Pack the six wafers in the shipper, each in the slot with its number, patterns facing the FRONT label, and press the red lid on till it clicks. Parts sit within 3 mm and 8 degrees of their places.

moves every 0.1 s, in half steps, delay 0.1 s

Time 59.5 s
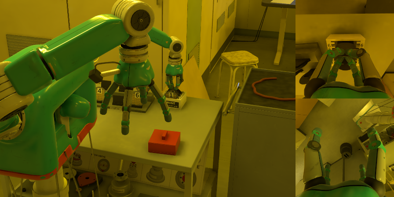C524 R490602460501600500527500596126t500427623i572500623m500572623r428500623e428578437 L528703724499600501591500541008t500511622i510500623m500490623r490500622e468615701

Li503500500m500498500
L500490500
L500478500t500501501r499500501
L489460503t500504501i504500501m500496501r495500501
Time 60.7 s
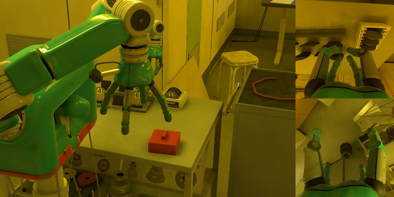C524 R490602460500600500527500596126t500427623i572500623m500572623r428500623e428578437 L500684732493598481588515545019t500516623i516500623m500484623r484500623e454600701

L456502507
L475508503
L490504501499500501500
hold
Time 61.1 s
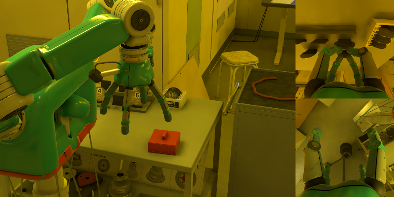C524 R490602460501600500527500596126t500427623i572500623m500572623r428500623e428578437 L491685733492597477588518545019t500516623i516500623m500484623r484500623e450598701

hold
hold
L499504496
L499514493501500501500
L499522493
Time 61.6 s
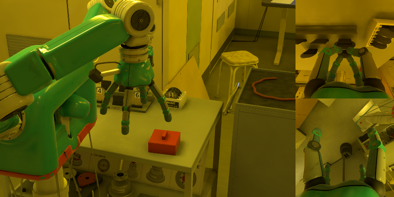C524 R490602460501600500527500596126t500427623i572500623m500572623r428500623e428578437 L491685733491597477587519545019t500516623i516500623m500484623r484500623e450599701

L499528493t500496500i496500500m500504500r505500500
L497524494t500495500m500505500
L496516496t500495500i495500500m500505500r506500500
L497506497t500495500i495500500m500505500r506500500
